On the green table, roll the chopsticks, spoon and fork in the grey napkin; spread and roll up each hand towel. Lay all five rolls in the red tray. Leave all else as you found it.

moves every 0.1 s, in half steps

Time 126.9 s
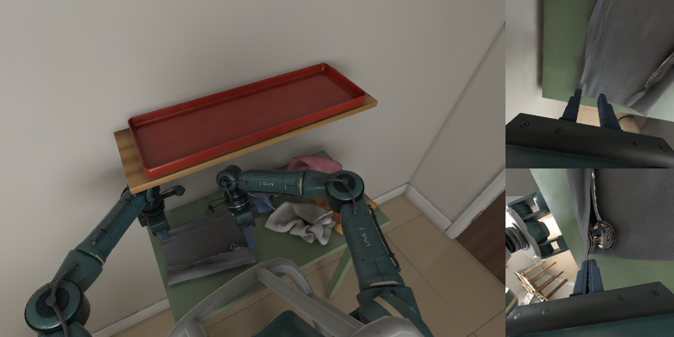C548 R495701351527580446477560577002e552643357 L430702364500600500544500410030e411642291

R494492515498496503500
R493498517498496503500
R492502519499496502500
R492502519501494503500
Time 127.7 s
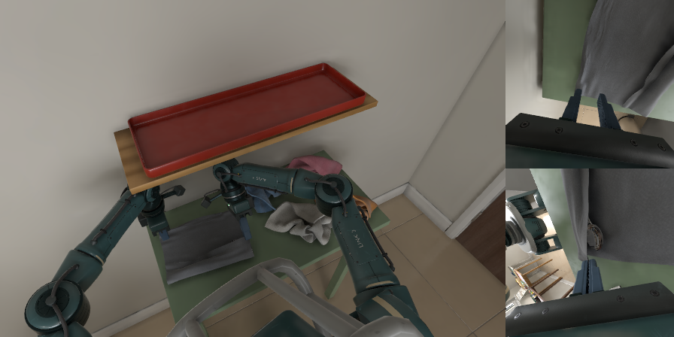C548 R492701359526580446469560574002e546645356 L430702364500600500544500410030e411642291

R493516514499496502500
R493516514499496502500
R496510509
hold
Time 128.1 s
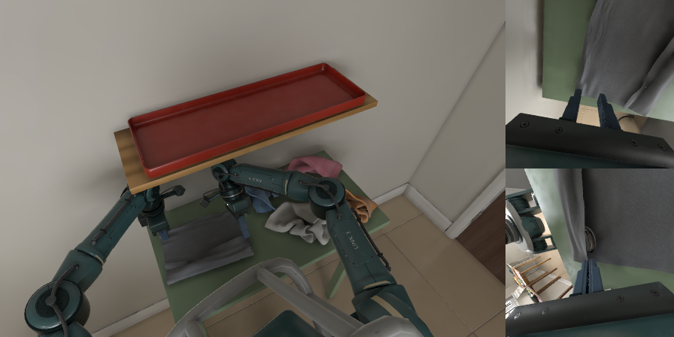C548 R491704361527580446467560573002e542648355 L430702364501600500544500410030e411642291

hold
hold
hold
hold
R498504503
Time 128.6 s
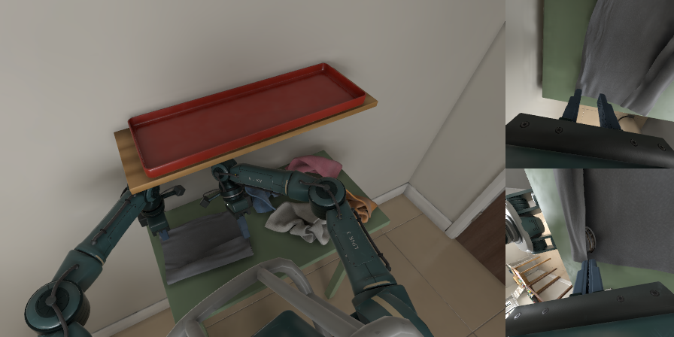C548 R491704361527580446467560573002e542648355 L430702364501600500544500410030e411642291

R497508508
R497510508
R497510508500500500514
R498508503
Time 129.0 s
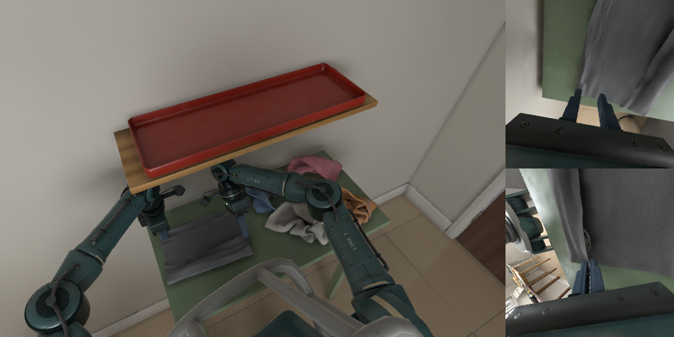C548 R490706363527580446467560573009e540649355 L430702364501600500544500410030e411642291

hold
hold
hold
hold
